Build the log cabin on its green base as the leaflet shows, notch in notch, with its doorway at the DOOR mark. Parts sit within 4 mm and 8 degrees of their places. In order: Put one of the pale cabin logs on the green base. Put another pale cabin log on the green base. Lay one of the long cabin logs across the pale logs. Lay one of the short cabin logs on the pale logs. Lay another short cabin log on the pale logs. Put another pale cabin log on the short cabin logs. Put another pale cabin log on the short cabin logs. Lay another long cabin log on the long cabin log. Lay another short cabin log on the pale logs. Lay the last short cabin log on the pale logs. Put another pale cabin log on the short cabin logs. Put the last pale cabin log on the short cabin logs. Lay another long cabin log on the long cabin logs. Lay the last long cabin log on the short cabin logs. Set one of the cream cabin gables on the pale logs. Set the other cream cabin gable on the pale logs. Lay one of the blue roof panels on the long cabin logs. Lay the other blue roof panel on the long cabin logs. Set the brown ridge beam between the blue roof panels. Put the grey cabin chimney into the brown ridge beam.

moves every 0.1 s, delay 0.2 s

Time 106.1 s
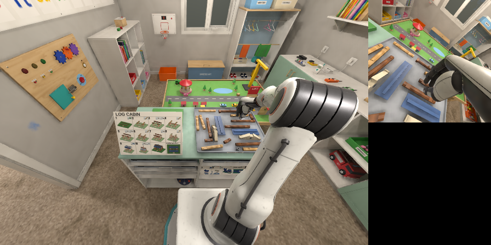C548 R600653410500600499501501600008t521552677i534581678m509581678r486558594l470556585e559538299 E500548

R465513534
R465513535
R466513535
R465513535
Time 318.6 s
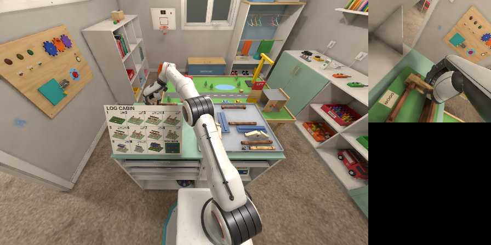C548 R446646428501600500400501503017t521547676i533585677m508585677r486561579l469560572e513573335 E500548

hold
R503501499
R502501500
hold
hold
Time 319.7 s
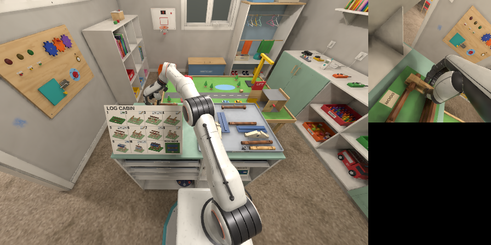C548 R446646428501600500400501503017t521547676i533585677m508585677r486561579l469560572e513573335 E500548

R501493499
hold
hold
hold
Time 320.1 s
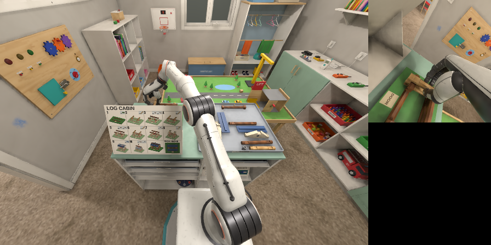C548 R446643428501600500400501503017t521547676i533585677m508585677r486561579l469560572e513572335 E500548

R501502498500501499500
R500506498
R500508499
R501507499
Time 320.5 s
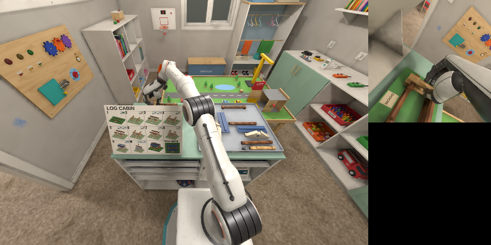C548 R446644428501600500400501503017t521547676i533585677m508585677r486561579l469560572e513572334 E500548

R501503499
hold
hold
R501501498
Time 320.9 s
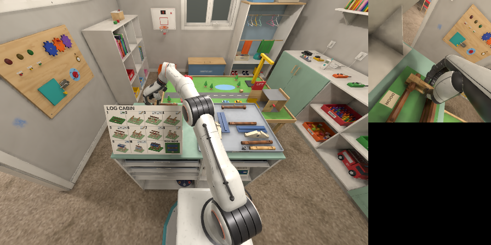C548 R446646428502600500400502504017t521547676i533585677m508585677r486561579l469560572e513572335 E500548

R502500497
R502500498
R503500499
R503500500
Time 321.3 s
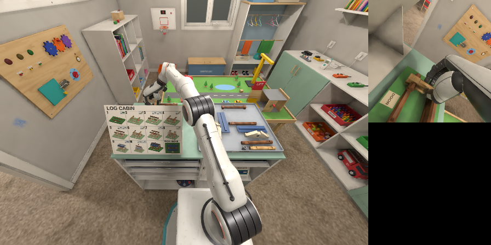C548 R446646428502600500400502504017t521547676i533585677m508585677r486561579l469560572e513572334 E500548

R502500501
R500500501
R500500501
R499500500
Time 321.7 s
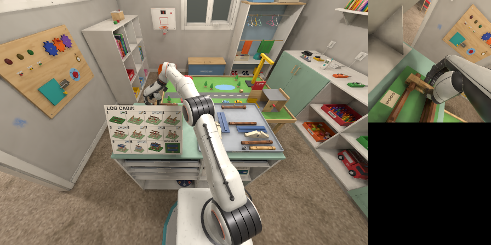C548 R447646428502600500400502504017t521547676i533585677m508585677r486561579l469560572e513572335 E500548

R499500499
R499501497
R500501496
hold
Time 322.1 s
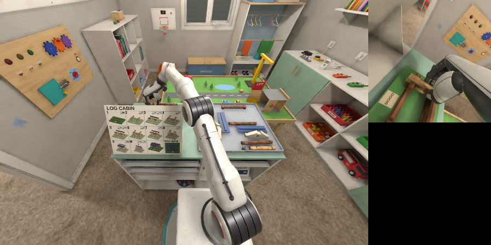C548 R446646428502600500400502504017t521547676i533585677m508585677r486561579l469560572e512573335 E500548

R502501498
hold
R503501499
R502501500
hold
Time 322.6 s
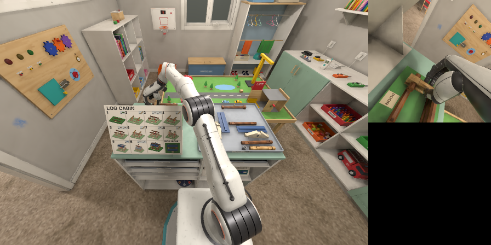C548 R446646428502600500400502504017t521547676i533585677m508585677r486561579l469560572e513572334 E500548

hold
R501502500
hold
hold
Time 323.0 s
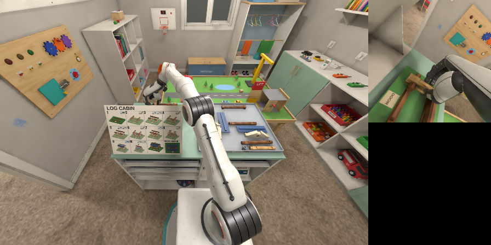C548 R446646428502600500400502504017t521547676i533585677m508585677r486561579l469560572e513572335 E500548

R501498499
R501494499
R501490499
R501488499
hold
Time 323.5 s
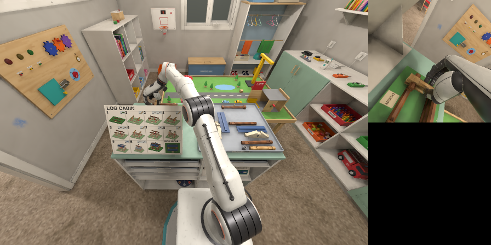C548 R446646428502600500400502504017t521547676i533585677m508585677r486561579l469560572e513573335 E500548

hold
hold
R500502499
R499506500500500499500
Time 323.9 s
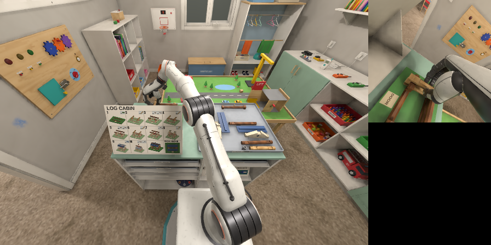C548 R446643428502600500400502504017t521547676i533585677m508585677r486561579l469560572e513572335 E500548

R500508500
R500507499
R501504499
hold
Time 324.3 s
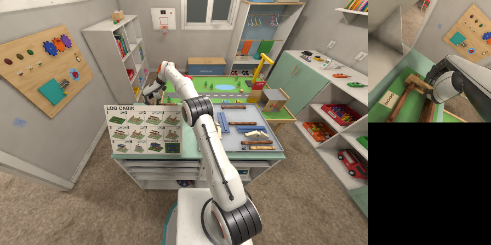C548 R446645428503600499400503504017t521547676i533585677m508585677r486561579l469560572e512574335 E500548

hold
R501501498
R501500497
R502500498
hold
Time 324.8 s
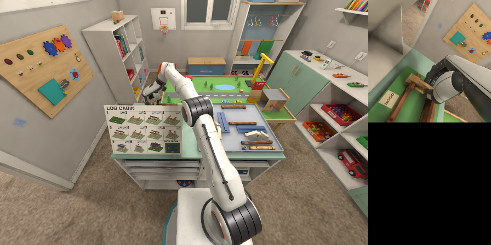C548 R446646428503600500400503504017t521547676i533585677m508585677r486561579l469560572e512573335 E500548

R502500500
R502500501
hold
R500500500
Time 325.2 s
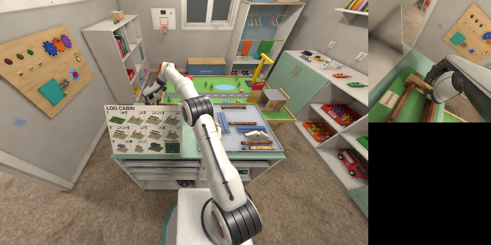C548 R446646428503600500400503504017t521547676i533585677m508585677r486561579l469560572e512573335 E500548

R499500500
R499500499
R499500498
R500500497
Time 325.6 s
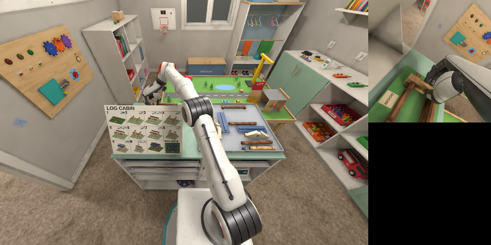C548 R446646429503600499400503504017t521547676i533585677m508585677r486561579l469560572e512574336 E500548

R501501497
hold
R502501498
hold
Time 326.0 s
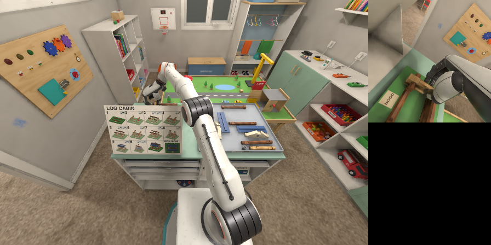C548 R446646428503600500400503504017t520547676i533585677m508585677r486561579l469560572e512573335 E500548

R502501499
hold
hold
hold
R502501498
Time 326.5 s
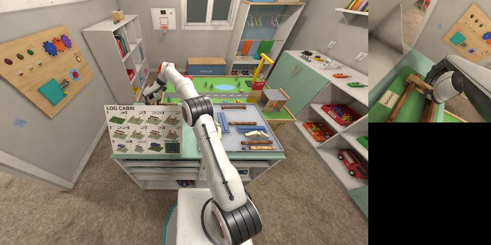C548 R446646428503600500400503504017t520547676i533585677m508585677r486561579l469560572e512573335 E500548

Rt503514497m500494498
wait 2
R501498498
R501494498
R501491498
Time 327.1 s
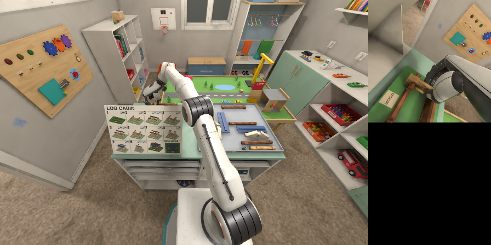C548 R446646428503600500400503504017t521547677i533585677m509585678r486561579l469560572e512573335 E500548

R501489499
R501493499
R501497499
hold
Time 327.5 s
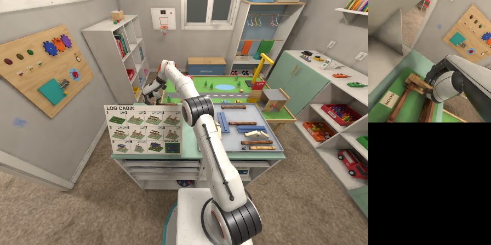C548 R446643428503600500400503504017t521547677i533585677m509585678r486561579l469560572e512573335 E500548

hold
R500502499500500499500
R499506499500499498500
R499508499
R500507499
R501504499
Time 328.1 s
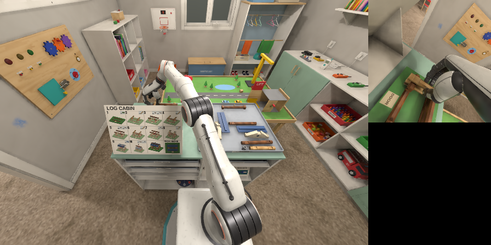C548 R446644428504600500400504503017t521547677i533585677m509585678r486561579l469560572e512574335 E500548

hold
R501504499
Rt500514496i500494499
hold
R501502498
R501500497
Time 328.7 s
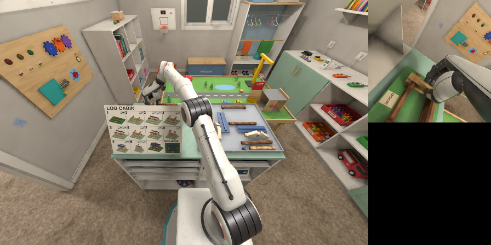C548 R446646428504600500400504503017t522547677i534585678m509585677r486561579l469560572e511575336 E500548

R502500497
R502500498
R502501499
R502501500
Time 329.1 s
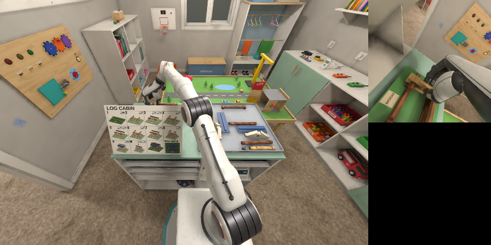C548 R446645428505600500400505503017t521547677i534585678m509585678r486561579l469560572e512574335 E500548

R501501501
R500501501
R499500500
R499499498
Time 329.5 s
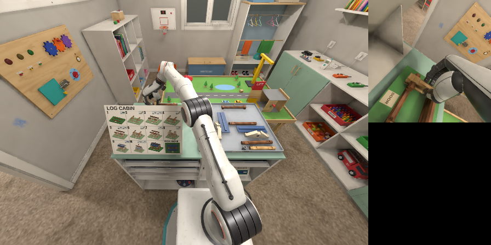C548 R446646428505600500400505503017t521547677i534585678m509585678r486561579l469560572e512575336 E500548

R499500497
R499500497
R500500497
R501500497
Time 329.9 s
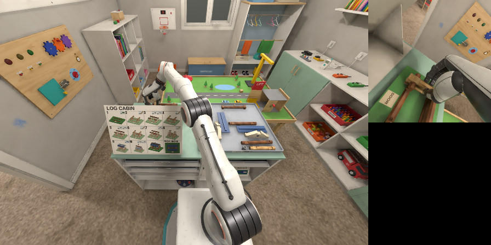C548 R446646428505600500400505503017t521547677i534585678m509585678r486561579l469560572e511575336 E500548

hold
R502501499
hold
R501501500
hold
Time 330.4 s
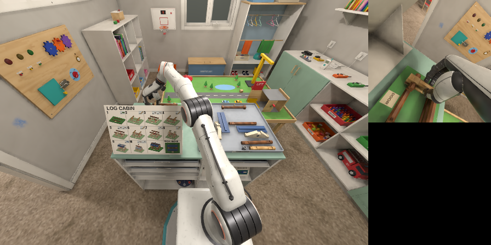C548 R446646428505600500400505503017t521547677i534585678m509585678r486561579l469560572e511574335 E500548

R502502499
hold
hold
R501498499
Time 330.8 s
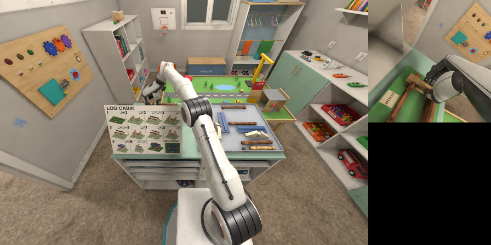C548 R446646428505600500400505503017t521547677i534585678m509585678r486561579l469560572e511574335 E500548

R501494499
R501491499t502515496i498493497m500495498
R501489499
R501492499
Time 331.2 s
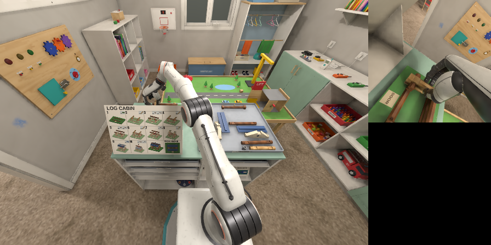C548 R446646428505600499400505503017t521547677i534585678m509585678r486561579l469560572e512574335 E500548

hold
hold
hold
R501503500501499499500
R501507500501499498500
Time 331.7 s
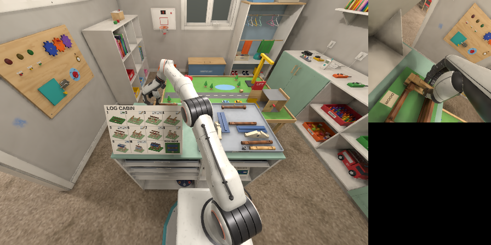C548 R446643428505600500400505503017t521547677i533585677m509585678r486561579l469560572e512574335 E500548

R501508499500499499500
R501506499
R501503499
hold
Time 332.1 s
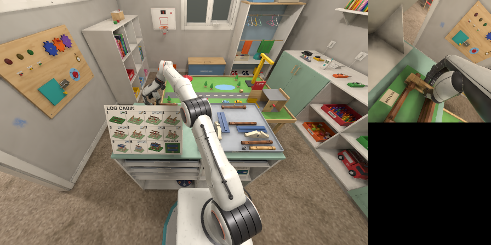C548 R446646428506600500400506501017t521547677i533585677m509585678r486561579l469560572e511575336 E500548

hold
R502501498
R502500497
R502500498
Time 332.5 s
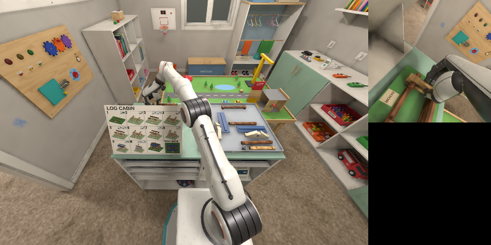C548 R446646428506600500400506501017t521547677i533585677m509585678r486561579l469560572e511576336 E500548

R502500499
R502500500
R502500501
R501500501
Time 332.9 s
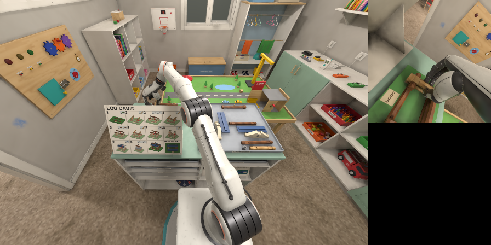C548 R446646428506600500400506501017t521547677i533585677m509585678r486561579l469560572e511575336 E500548

R500501501
hold
R499500499
R499501498
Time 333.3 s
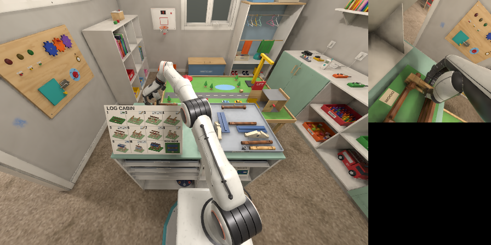C548 R446646429506600500400506501017t522547677i533585677m509585678r486561579l469560572e511576336 E500548

R500501497
R501501497
R502501497
R502501498
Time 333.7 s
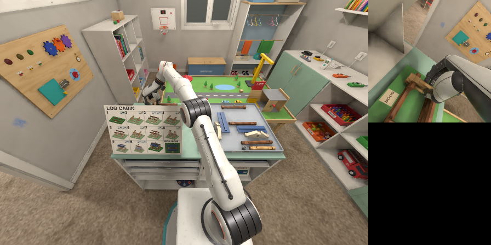C548 R446646428506600500400506501017t521547677i533585677m509585678r486561579l469560572e511576336 E500548

R502501499
R502501500
hold
R501502499
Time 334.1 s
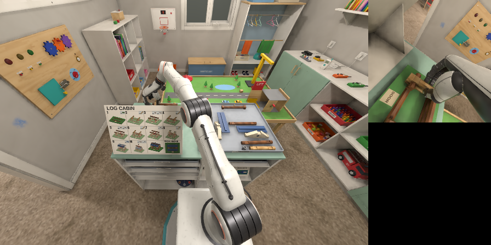C548 R446646428506600500400506501017t521547677i533585677m509585678r486561579l469560572e511575336 E500548

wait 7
Rt500507498i500497499m500497499
Rt499500500i500499500m500499500
Rt500499500i500501500m500501500
Rt500499500i500502500m500502500
Rt500499500i500502500m500503500
R501499498t500498500i500503500m500503500
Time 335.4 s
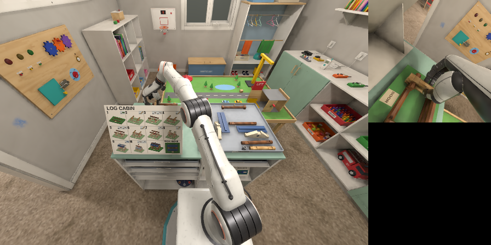C548 R446646428506600500400506501020t521545677i533586678m509586678r486561579l469560572e511576336 E500548

Rt500494500i500506500m500505500r500498505l501498505
Ri500505500
Rt500497499i500502500m500503500r500498510l501497508
Rl500499505
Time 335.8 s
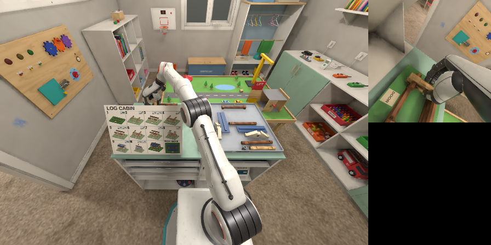C548 R446647428506600500400506501027t521542677i533590678m509590678r486560580l469559573e511575336 E500548

Rr500500505l500500504
Rr500500503l501500502
Rr500500503l501500502
Rr500499502l501500502
